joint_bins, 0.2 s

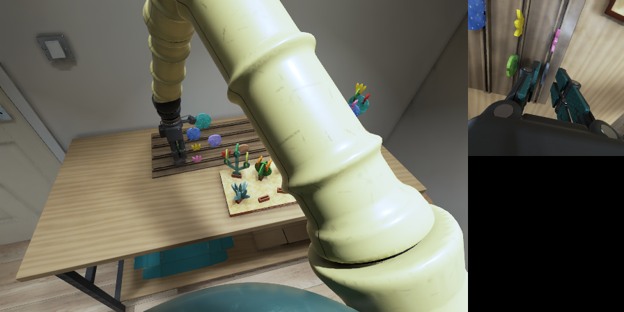R joints 128 -13 7 92 3 -36 107, 792 -37 85, 0 0 -100, -100 8 0, 31. Torso joints 651. Base. Camera 126 -28 701, 66 -23 -71, -33 -94 0

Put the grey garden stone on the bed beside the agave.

123 126 127 126 129 132 128 71 128 128 128 128
